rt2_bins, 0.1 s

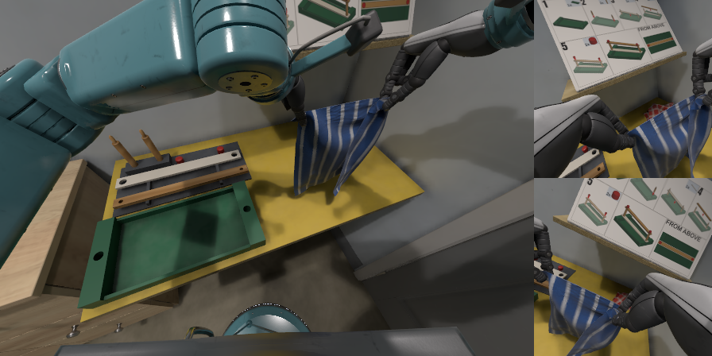R 498 -241 305, -3 25 -97, 100 10 -1, 0, tips 14 40 125, 16 52 126, 6 45 63. L 480 -76 286, 14 -46 -88, -98 -16 -8, 0, tips 15 -39 126, 16 -52 126, 6 -45 63. Base. Head -2 52. Camera 184 -3 479, 62 -2 -79, -4 -100 0

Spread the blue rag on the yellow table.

0 124 136 115 139 129 130 255 128 128 128 128 128 128 128 128 128 124 130 141 142 127 123 255 128 128 128 128 128 128 128 128 128 128 128 128 128 128
